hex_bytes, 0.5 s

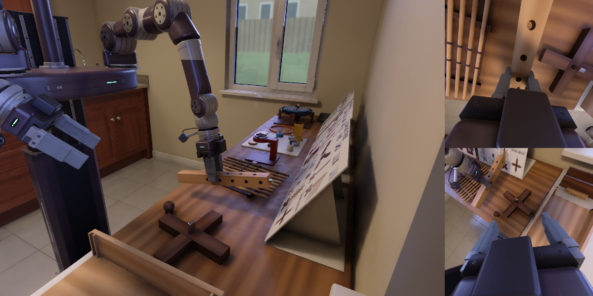R -268 185 447, 73 66 17, 24 -1 -97, 94. L -14 364 684, 17 98 -14, -46 -5 -89, 34. Base. Camera 469, 1 37 93, 100 -2 0

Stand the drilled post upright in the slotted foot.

7FD8037FF800800800000902B2B54B6FAC38819FFF800800800
